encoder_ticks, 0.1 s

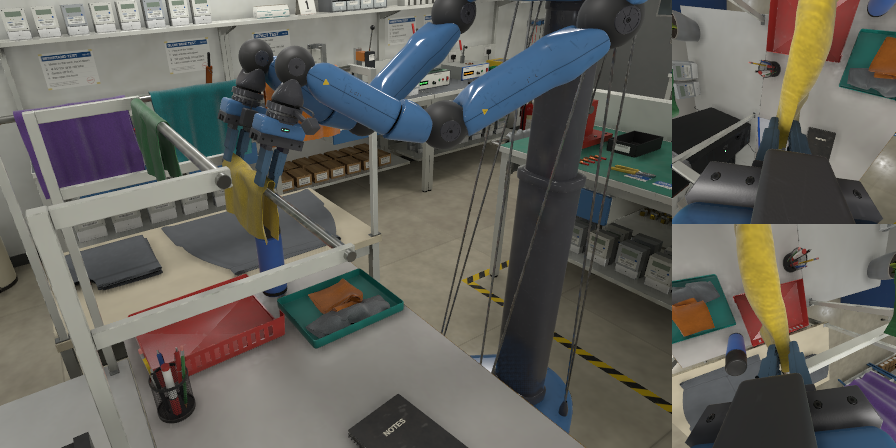R joints 1 46 84 1 -108 -91, 714 -223 489, 37 0 -93, 93 1 37, 17. L joints -25 54 67 -9 -101 -68, 713 -36 488, 38 0 -93, -93 -2 -38, 17. Torso joints 841. Base. Camera 1032 823 834, -43 -78 -45, -86 50 -5
2057,2571,3003,2054,816,1013,17,1768,2662,2813,1944,900,1276,17,841,0,0,2048

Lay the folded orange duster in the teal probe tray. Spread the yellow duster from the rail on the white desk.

2058,2570,3007,2055,817,1012,14,1768,2665,2810,1943,901,1276,13,841,0,0,2048
